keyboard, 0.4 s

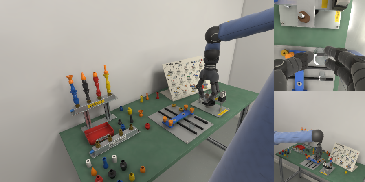R 390 491 865, 1 100 1, 59 0 -81, 21, tips 0 -23 177, 15 20 178, -15 23 179. Base. Camera 1495, -3 44 90, 100 7 0

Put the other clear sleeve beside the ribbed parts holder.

> a42 f57 s50 x15
